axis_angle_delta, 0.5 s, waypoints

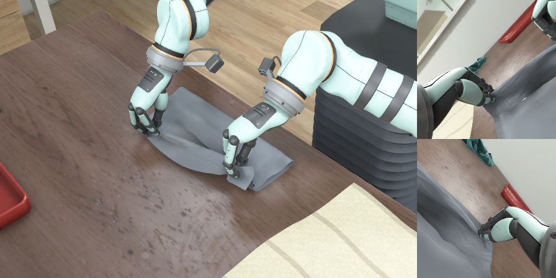R 673 -99 12, 0 0 -100, 100 0 0, 0, tips 11 37 104, 19 38 104, 3 40 105. L 655 89 46, 30 -3 -95, -95 0 -30, 0, tips 12 -31 105, 20 -39 105, 4 -40 106. Base. Camera 1014 500 629, -44 -57 -69, -75 65 -6

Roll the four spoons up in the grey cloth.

right position: -0.2 -0.1 -0.1; rotation: -0.01 -1.00 0.02 0.6; thumb: 0.3 1.4 -0.5; index: -0.3 -0.7 -0.3; middle: 0.1 -0.4 -0.2
left position: 0.0 0.0 0.0; thumb: 0.2 -2.0 -0.8; index: -0.4 1.0 -0.5; middle: 0.0 0.7 -0.3
